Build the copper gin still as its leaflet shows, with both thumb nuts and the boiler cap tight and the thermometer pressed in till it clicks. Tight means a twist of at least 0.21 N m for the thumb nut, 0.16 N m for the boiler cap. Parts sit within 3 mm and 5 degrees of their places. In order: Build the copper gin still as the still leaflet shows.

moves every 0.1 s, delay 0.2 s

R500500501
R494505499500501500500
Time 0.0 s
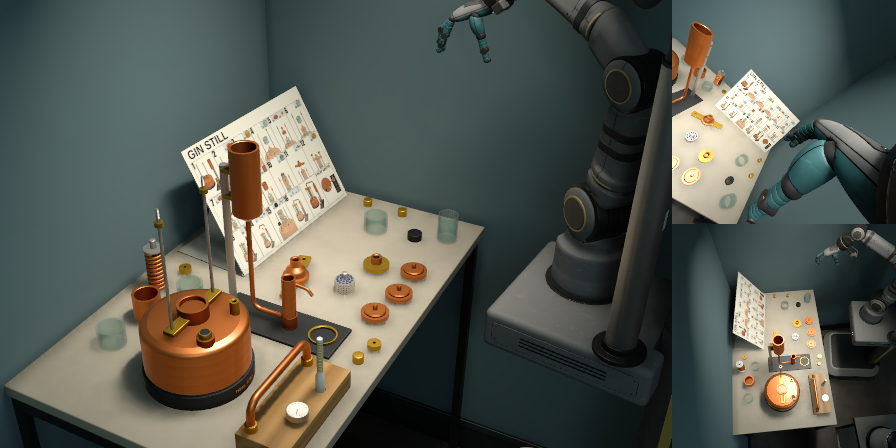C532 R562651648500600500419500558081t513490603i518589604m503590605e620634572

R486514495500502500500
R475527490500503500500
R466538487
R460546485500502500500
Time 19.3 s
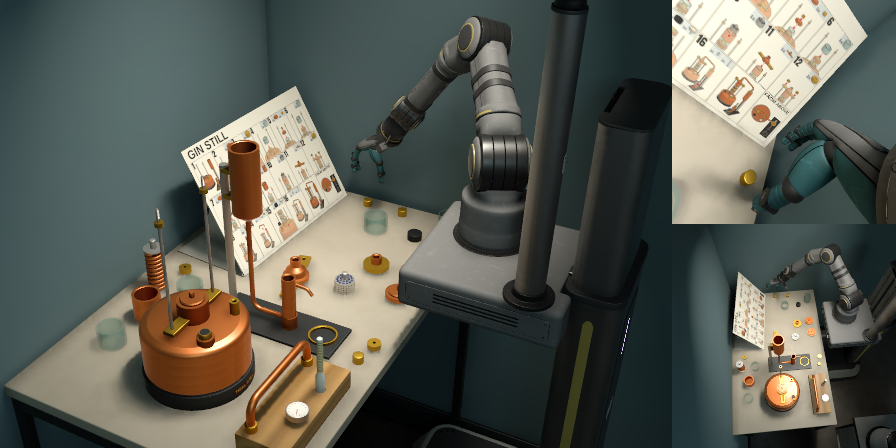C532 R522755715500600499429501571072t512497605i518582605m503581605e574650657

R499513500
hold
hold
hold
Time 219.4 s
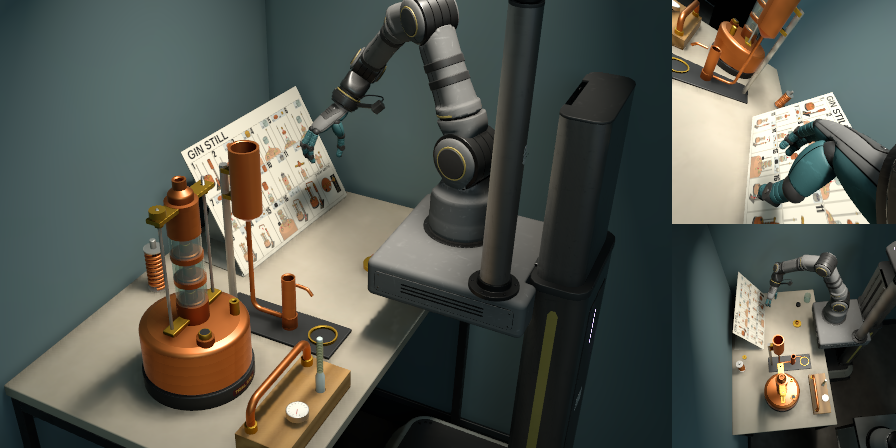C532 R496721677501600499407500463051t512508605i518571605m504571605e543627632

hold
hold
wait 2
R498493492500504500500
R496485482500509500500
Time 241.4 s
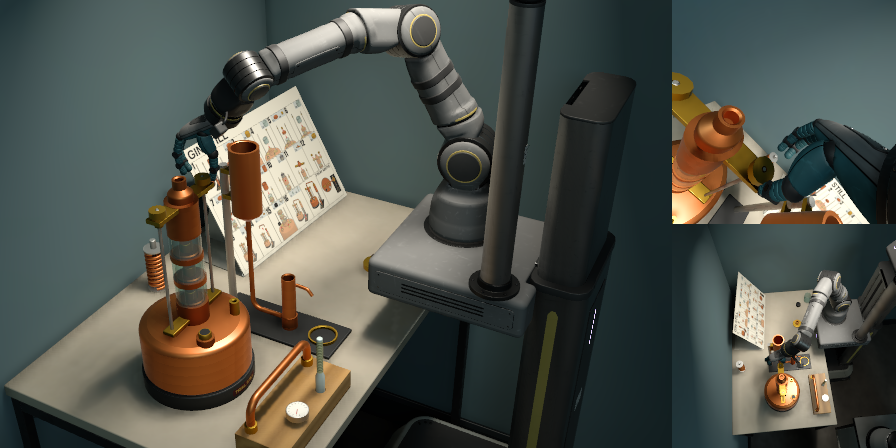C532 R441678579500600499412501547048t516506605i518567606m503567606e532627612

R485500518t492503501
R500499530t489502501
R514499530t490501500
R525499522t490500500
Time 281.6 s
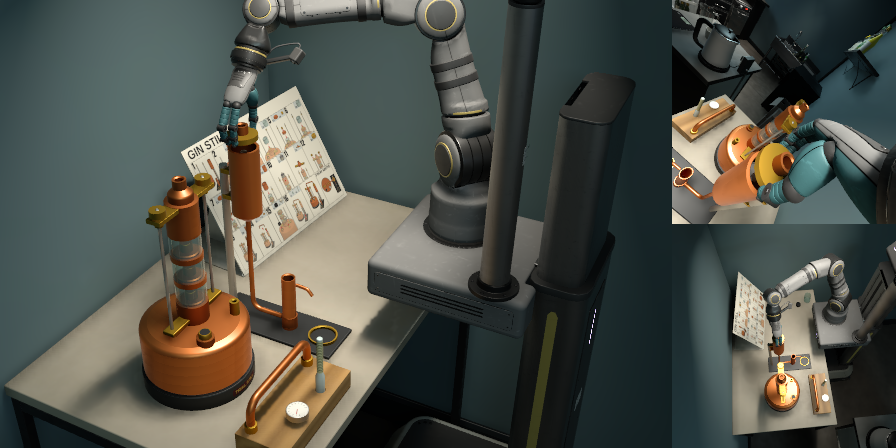C532 R459671603501600500452500412053t513506605i517571606m503571605e547624627

R500499501
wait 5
R500501501
R500502501
R501506501
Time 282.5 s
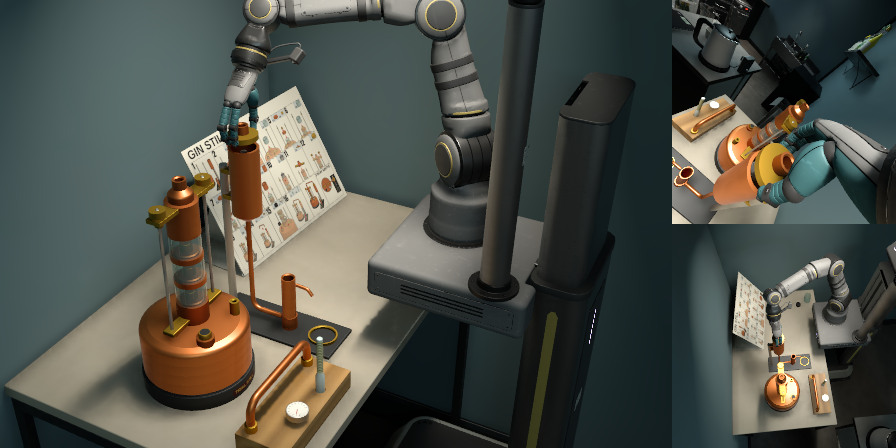C532 R459671603501600500452500412053t513506605i517571606m503571605e547624627

R501508501
R501510501
R500509500
hold
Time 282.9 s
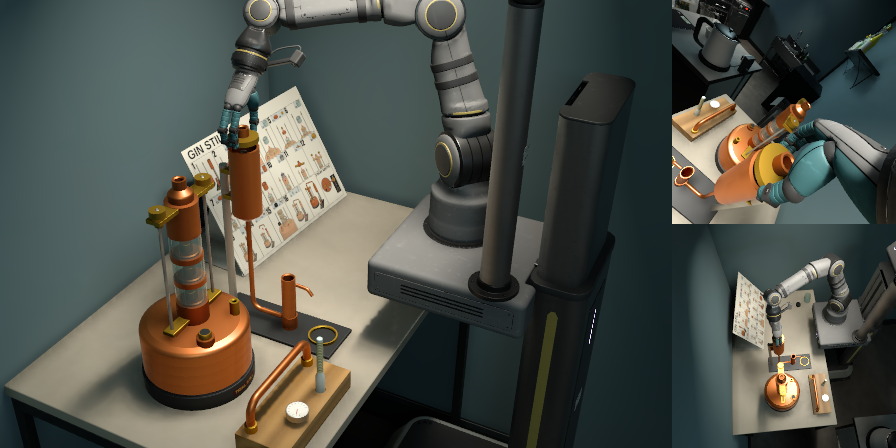C532 R459673603501600500452500412053t513506605i517571606m503571605e547624627

R500503500
hold
hold
hold
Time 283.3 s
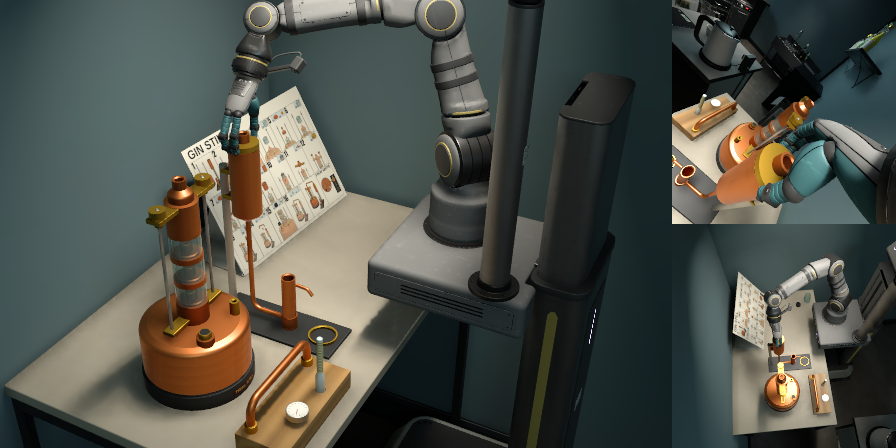C532 R459676603501600500452500412053t513506605i517571606m503571605e547624627

R500500501t501506500i500496500m500498500
Rt500501500i500499500m500499500
Rt500499500i500501500m500501500
R500498501t500498500i500502500m500502500
R500487501500501500500t500498500i500502500m500503500
R500475500500502500500t500497500i500503500m500503500
R500469496500505500500t500493500i500508500m500509500
R499470488500508500500t500494500
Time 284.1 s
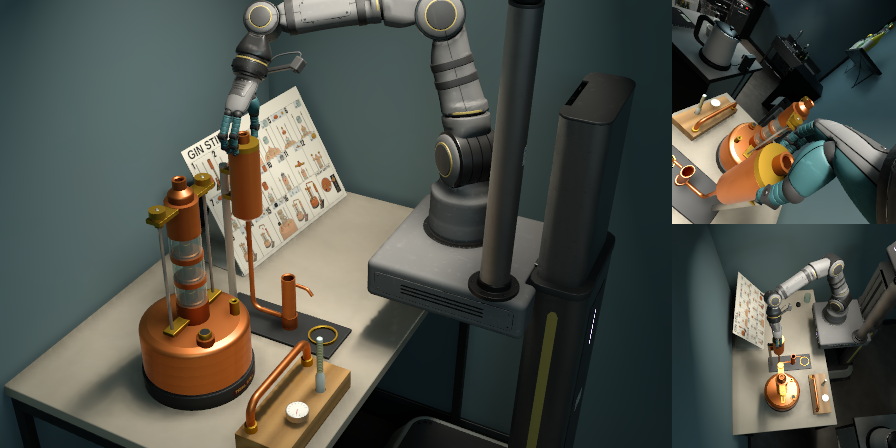C532 R459675603501600500452500412057t513504605i518573606m503573606e547624627

R497476473500512500500
R496481458500516500500
R494486445500519500500
R494490436500521500500
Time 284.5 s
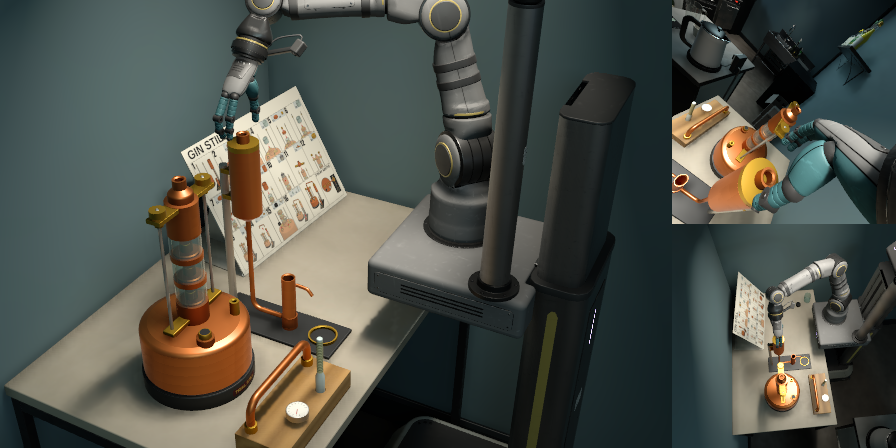C532 R459665600501600500445501416071t512497605i518581606m503581606e548623622

R494496432500522501500
R495502431500523501500
R496511433499524501500
R497521436499524501500
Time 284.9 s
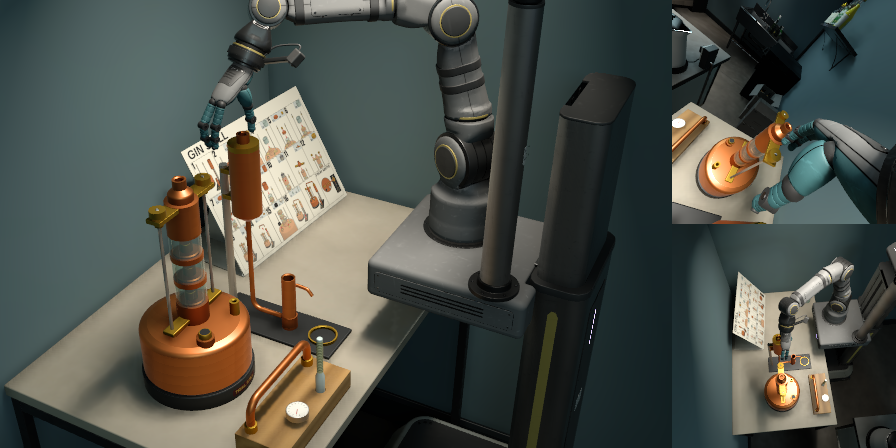C532 R457662580502600500427502431072t512497605i518581606m503582606e550622614

R499533442499525501500
R502542447499524501500
R504551454499524501500
R507557460500523501500
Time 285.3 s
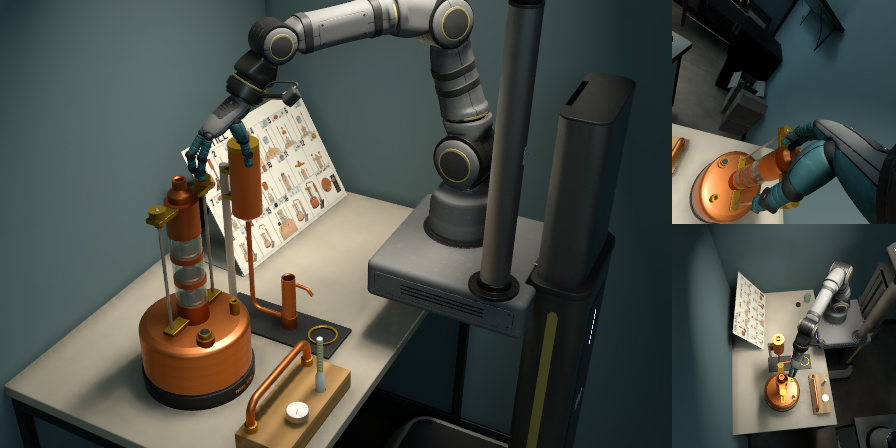C532 R455668559502600500411502454072t512497605i518581606m503582606e545622611

R510562466500523501500
R513565471500523501500
R516566477500524501500
R519567483500524501500
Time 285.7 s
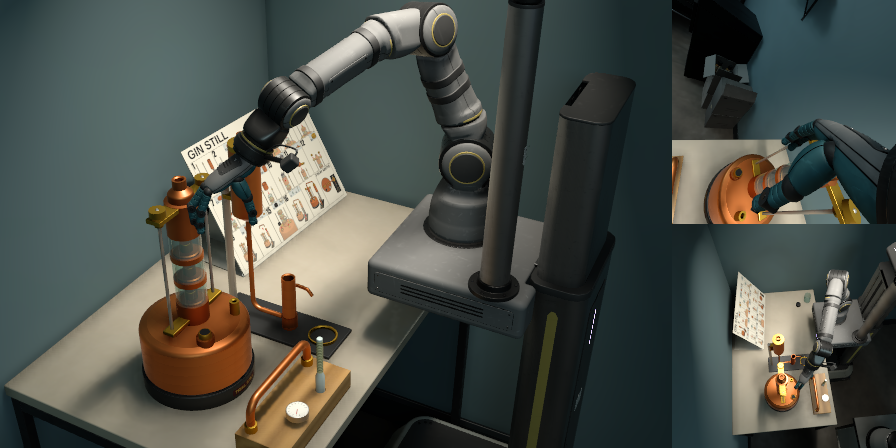C532 R457685544502600499402501479072t513497605i518581606m503582606e538625606

R522567488500524501500
R525566493500524501500
R526566496500524501500e479521472
R527565498500524501500
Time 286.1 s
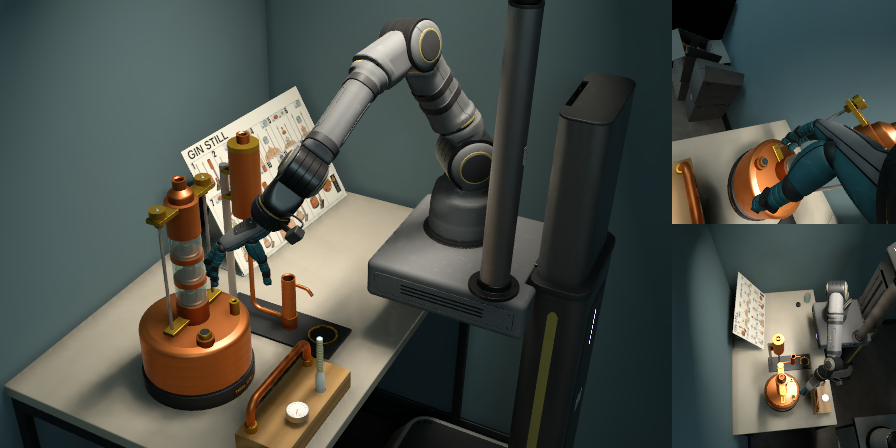C532 R463708537501600499400501506072t513497605i518581606m503582606e531629597

R524564499500523500500
R521559499500521500500
R515547500500516500500
R509534501500511500500
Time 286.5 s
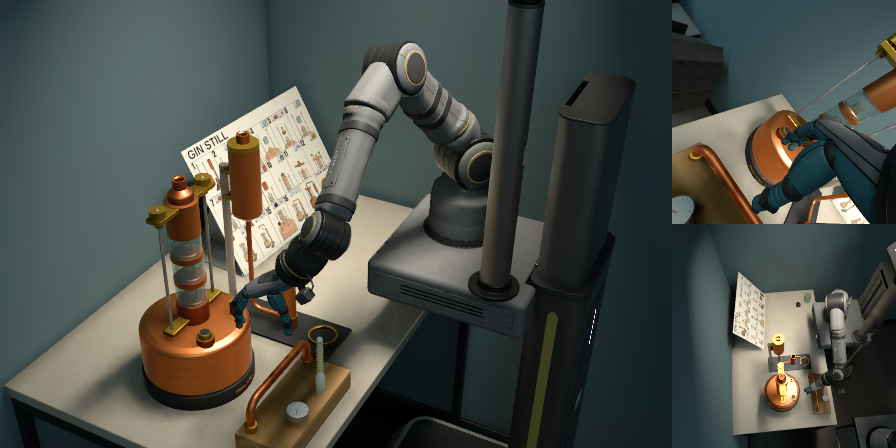C532 R471730535500600499406500533072t513497605i518581606m503582606e524637588

R505521501
R502512501499503500500
hold
hold
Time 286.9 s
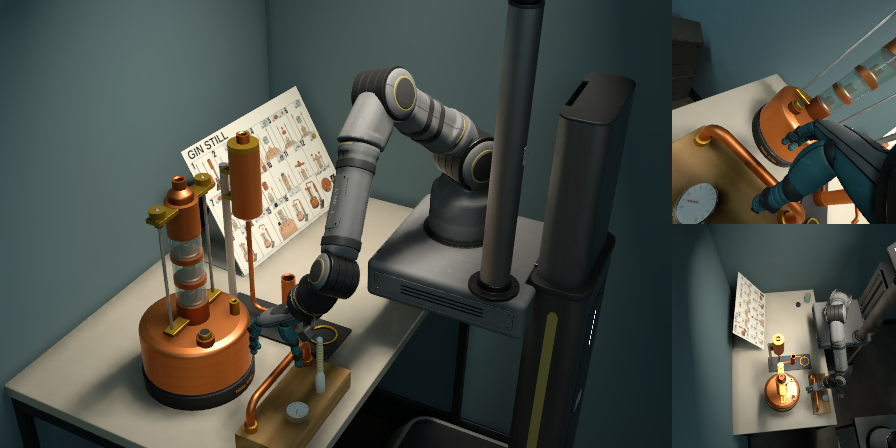C532 R475743535500600500412500547072t512497605i518581606m503582606e520644581

hold
hold
R500502501t500504500i500496500m500496500
R501505501
R501508501t500504500m500496500
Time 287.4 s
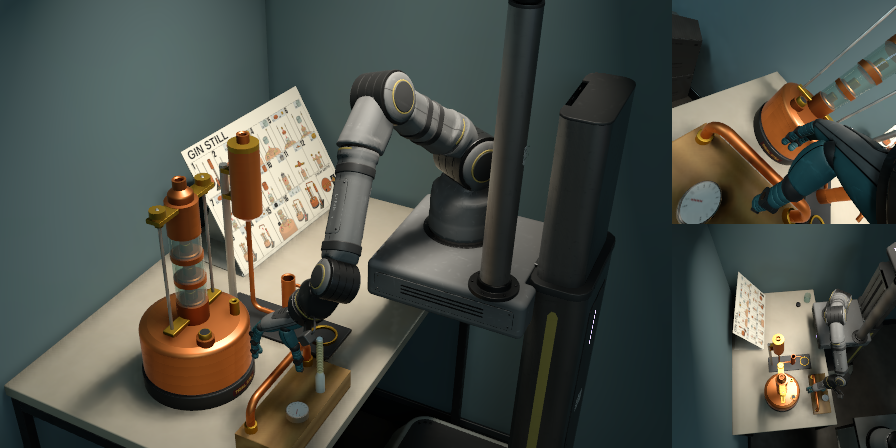C532 R475744535500600499412501548072t513497605i518581606m503582606e520645580

R500508501t500503500i500497500m500495500
R500508501t500503500i500496500m500495500
R500507501t500503500m500495500
R500507500t500503500i500497500m500495500
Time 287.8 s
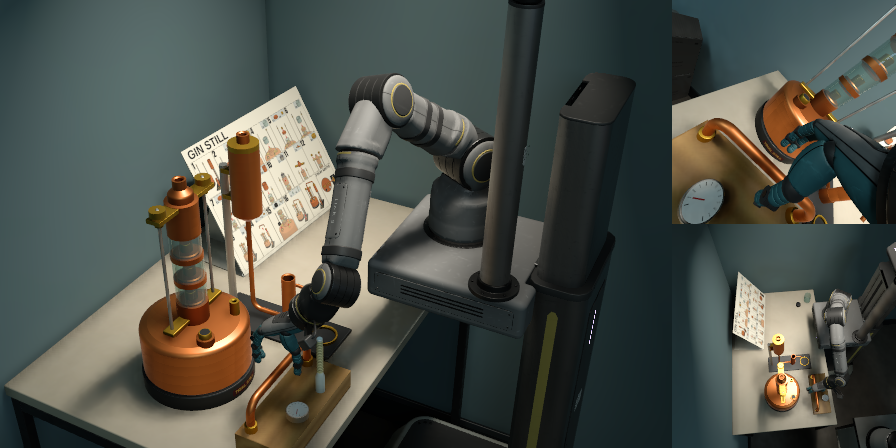C532 R476747535500600499412501548062t513502605i518576606m503576606e519646580

R500506500t500503500i500497500m500495500
R500505500t500503500i500496500m500495500
R500504501t500503500m500495500
Rt500503500i500496500m500495500
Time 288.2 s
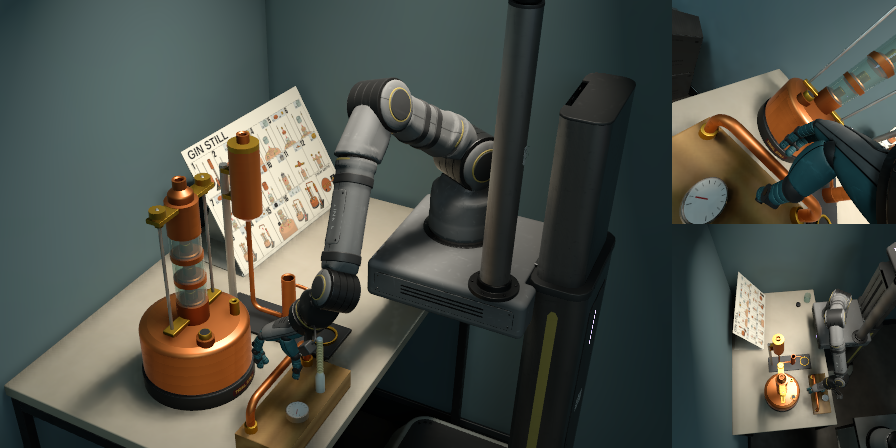C532 R476749535500600499412501548053t513505605i518572606m503570606e519647579

Rt500503500i500496500m500494500
Rt500504500i500496500m500494500
R500500501i500495500m500494500
Rt500504500i500495500m500494500
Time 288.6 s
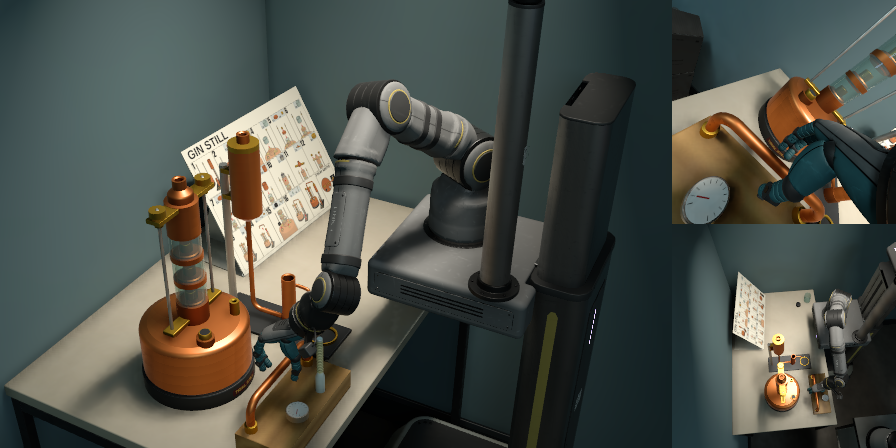C532 R476750535500600499412501548045t513508605i517567606m503564606e519648578

Rt500504500i500494500m500494500
Rt500504500i500494500m500494500
Rt500505500i500494500m500494500
Rt500505500i500494500m500494500
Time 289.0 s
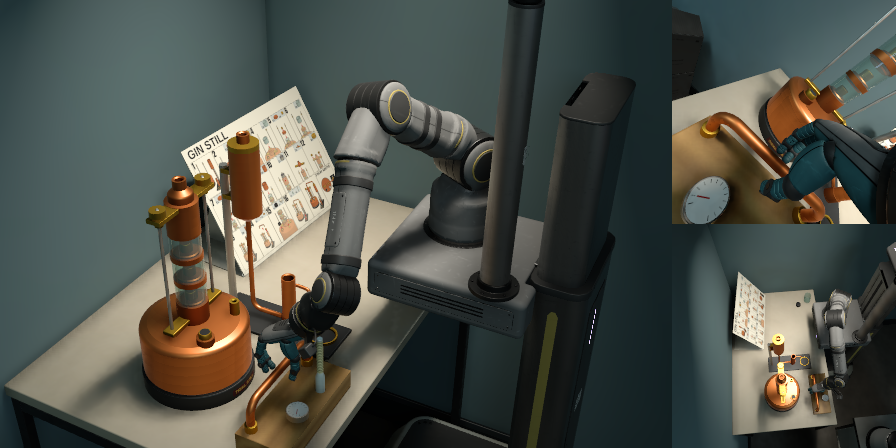C532 R476750535500600499412501548034t513513605i517561606m504557606e518648578

Rt500506500i500494500m500494500
Rt500506500i500493500m500494500
Rt500506500i500493500m500494500
Rt500506499i500493499m500494499
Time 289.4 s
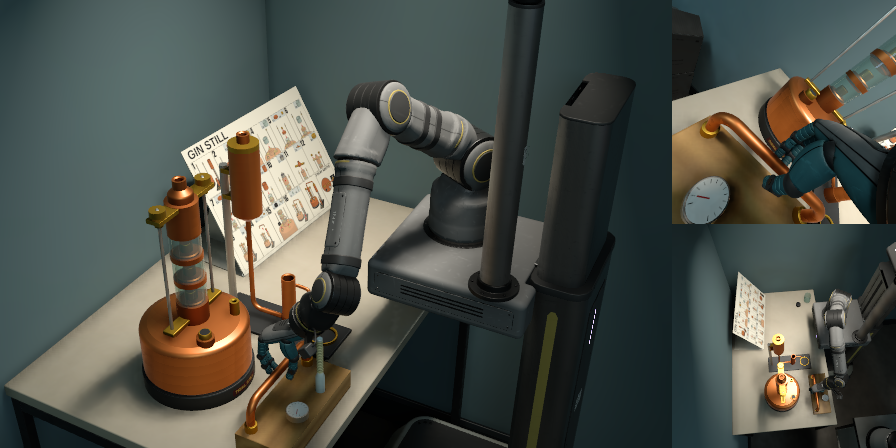C532 R476750535500600499412501548021t513518605i517554606m504550606e518648578

Rt500506499i500493499m500494499
Rt500501500i500494500m500499499
Rt500502500i500498500m500498499
Rt500507498i500498498m500497498
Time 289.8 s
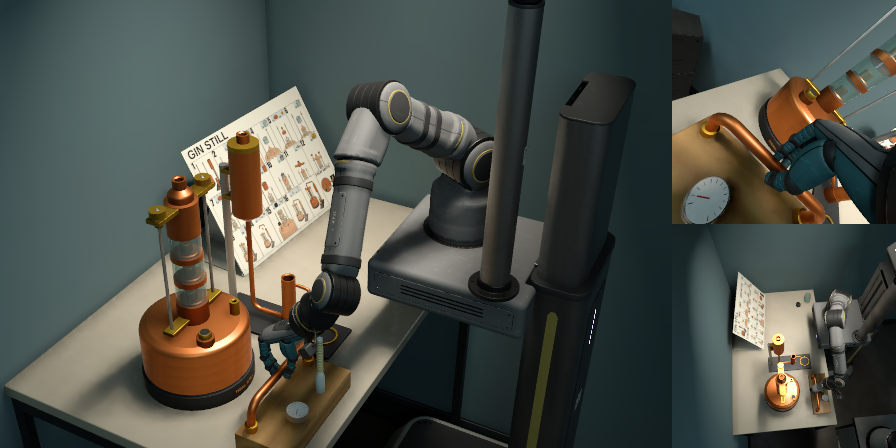C532 R476751535500600499412501548011t513522605i518547605m503546606e518648578

Rt501512497i500496497m500495498
Rt501514496i500495497
Rt501512497m501495498
Ri499493498m501494497
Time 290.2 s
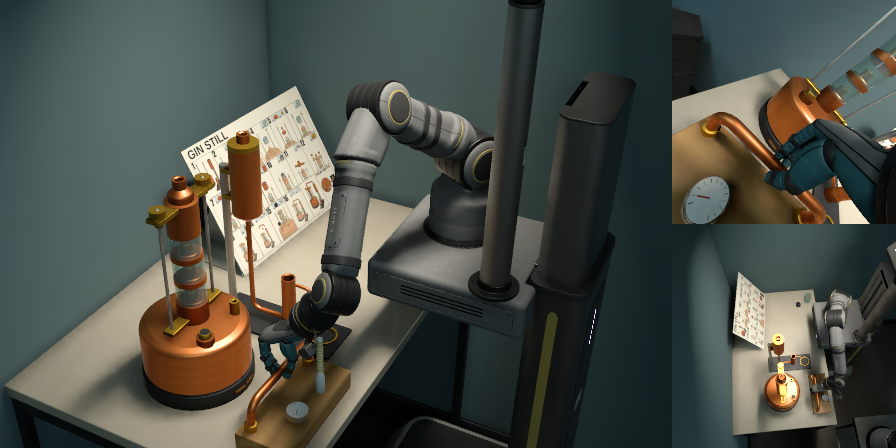C532 R476751535500600499412501548010t513524604i518546605m503546606e518648578

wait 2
R500495501
R500491501
R500486501
R500482502
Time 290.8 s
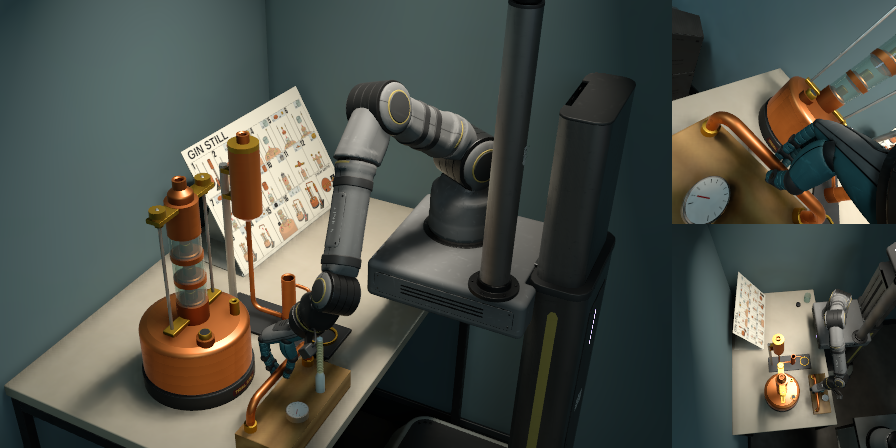C532 R476750535500600499412501548009t513524604i517546605m504545606e519648578

R499474503
R499466506
R496454512500499500500
R494443518500498500500
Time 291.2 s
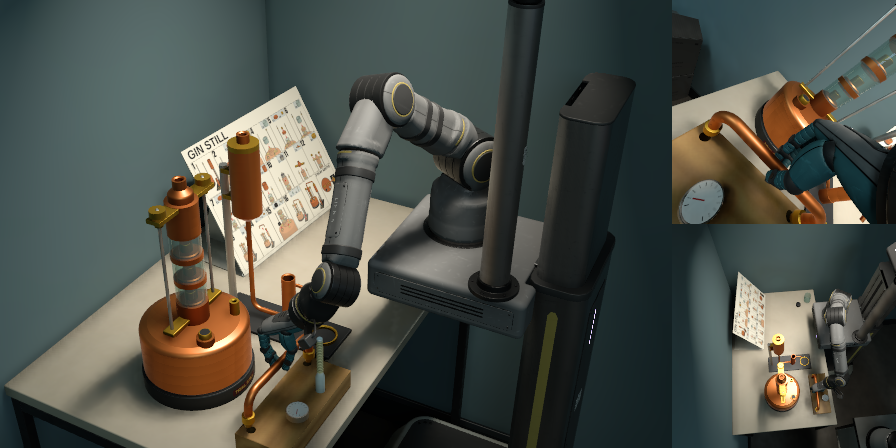C532 R476745535500600499412501548009t513524604i517546605m504545606e520645580

R492435522500497500500
R492431525501496500500
R492430526501496500500
R491430526501497500500
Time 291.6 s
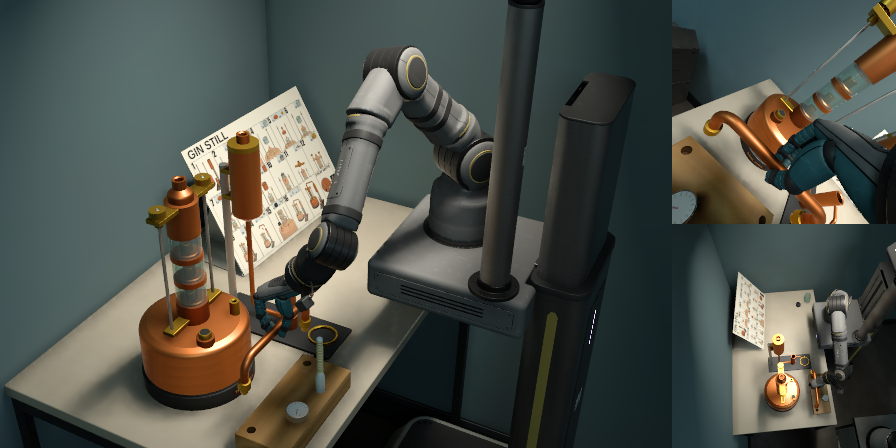C532 R474728540500600498411501546009t513524604i517546605m504545606e527635588

R490430526500497500500
R489430526
R488431526
R487431527
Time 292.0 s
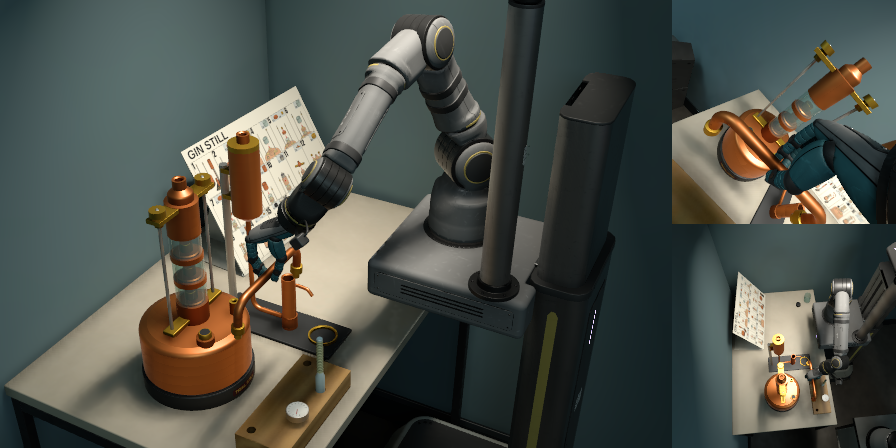C532 R471705548500600499410500543009t513524604i517546605m504545606e538626598

R485432527500502499500
R483432527500503500500
R481433528500505500500
R479435530501505500500
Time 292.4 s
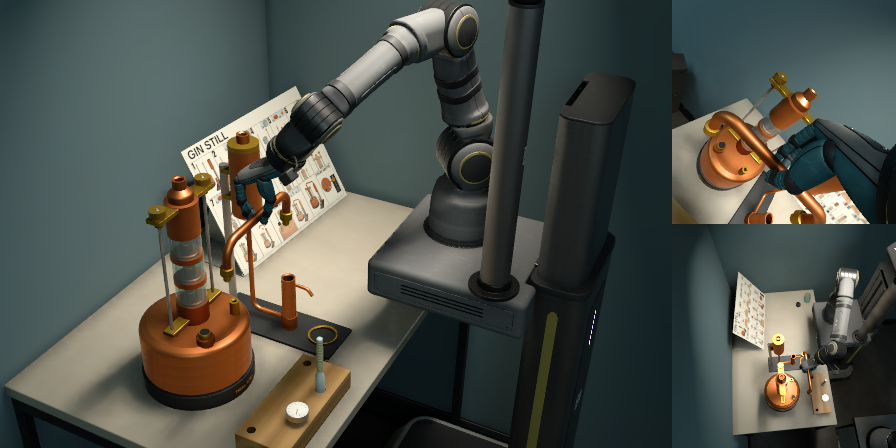C532 R467683556500600499409500542009t513524604i517546605m504545606e548622602

R475440534501505500500
R471447538500504500500
R468458541
R467471543500501500500
